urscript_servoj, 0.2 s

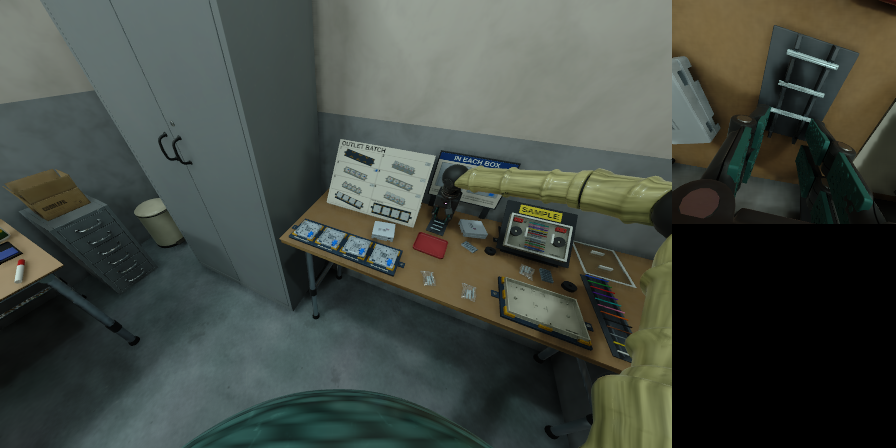R joints 109 52 54 86 86 62 -111, 882 -473 837, 26 -17 -95, 56 83 0, 39. Torso joints 577. Base. Camera 135 -3 1434, 76 -2 -65, -2 -100 0
servoj([1.8961, 0.9031, 0.9360, 1.4947, 1.4973, 1.0880, -1.9297])
rq_move(166)
set_torso([0.577])
set_base([0.000, 0.000, 0.0000])

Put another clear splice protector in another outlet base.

servoj([1.9038, 0.9048, 0.9367, 1.4979, 1.5001, 1.0948, -1.9312])
rq_move(181)
set_base([0.000, 0.000, 0.0001])
